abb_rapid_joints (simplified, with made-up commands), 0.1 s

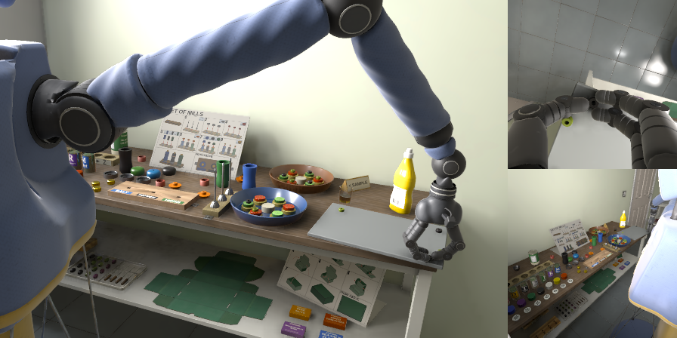R joints 10 120 -66 85 -37 33 -9, 257 -1047 15, 0 0 -100, 0 100 0, 6, tips 0 -17 158, 15 14 160, -15 9 159. Torso joints 549. Base. Camera -792 -680 577, 94 10 -32, 12 -99 5
MoveAbsJ [10.1,119.7,-65.8,85.4,-37.2,32.8,-8.9], v10, fine, tool0;
g_MoveTo 5.7;
Set_thumb [0.0,-16.5,158.0];
Set_index [15.2,13.8,159.7];
Set_middle [-15.2,9.5,159.4];
Set_torso [549.2];
Set_base [0.0,0.0,0.0];

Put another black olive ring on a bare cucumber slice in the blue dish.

MoveAbsJ [10.3,120.8,-65.6,85.9,-37.6,33.4,-9.0], v60, fine, tool0;
g_MoveTo 4.4;
Set_thumb [0.0,-15.3,157.6];
Set_index [15.2,12.4,159.1];
Set_middle [-15.2,10.6,159.2];
Set_base [0.0,-0.1,0.0];
